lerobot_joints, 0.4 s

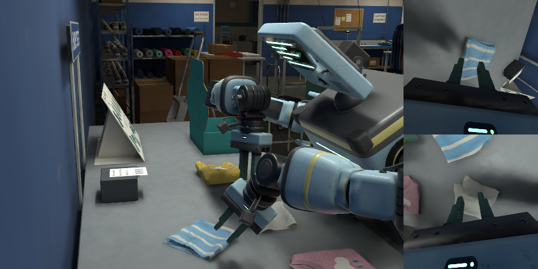R joints 137 27 -81 122 103 -89 72, 392 -46 130, 7 13 -99, 41 -91 -9, 30. L joints 140 52 -106 127 -103 49 128, 499 117 65, 39 -45 -80, 59 -54 60, 30. Torso joints 305. Base. Camera 750 979 515, -21 -95 -24, -98 22 0
{"right_j1.pos": 136.8, "right_j2.pos": 27.3, "right_j3.pos": -81.2, "right_j4.pos": 121.7, "right_j5.pos": 102.8, "right_j6.pos": -89.4, "right_j7.pos": 72.2, "right_grip.pos": 28, "left_j1.pos": 139.6, "left_j2.pos": 51.5, "left_j3.pos": -105.9, "left_j4.pos": 127.1, "left_j5.pos": -103.3, "left_j6.pos": 49.0, "left_j7.pos": 128.3, "left_grip.pos": 27, "t1.pos": 305.3, "forward.pos": 0.0, "left.pos": 0.0, "turn_left.pos": 0.0}

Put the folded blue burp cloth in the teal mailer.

{"right_j1.pos": 131.5, "right_j2.pos": 45.9, "right_j3.pos": -77.0, "right_j4.pos": 132.6, "right_j5.pos": 106.0, "right_j6.pos": -80.3, "right_j7.pos": 72.8, "right_grip.pos": 28, "left_j1.pos": 140.4, "left_j2.pos": 52.3, "left_j3.pos": -105.6, "left_j4.pos": 131.1, "left_j5.pos": -107.6, "left_j6.pos": 50.7, "left_j7.pos": 132.4, "left_grip.pos": 27, "t1.pos": 304.5, "forward.pos": -0.2, "left.pos": -0.2, "turn_left.pos": 0.0}
